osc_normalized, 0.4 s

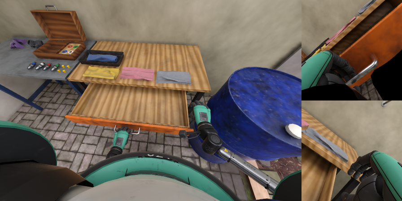R 397 -187 859, 57 0 -82, 82 2 57, 37, tips 15 21 124, 21 73 125, 4 73 125, -13 73 122, -28 76 109. L 263 177 717, 50 2 -87, -87 4 -49, 12, tips 15 -33 125, 22 -60 125, 4 -60 125, -12 -61 121, -27 -63 110. Base. Head 7 53. Camera 98 9 1364, 56 7 -83, 12 -99 -1

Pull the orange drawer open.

[0.000, 0.000, 0.000, 0.000, 0.000, 0.000, 0.22, 0.000, 0.000, 0.000, 0.000, 0.000, 0.000, 0.000, 0.000, 0.000, 0.000, 0.000, 0.000, 0.000, 0.000, 0.000, 0.000, 0.000, 0.000, 0.000, 0.000, 0.000, 0.99, 0.000, 0.000, 0.000, 0.000, 0.000, 0.000, 0.000, 0.000, 0.000, 0.000, 0.000, 0.000, 0.000, 0.000, 0.000, -0.026, -0.005, 0.000, 0.000, 0.000]
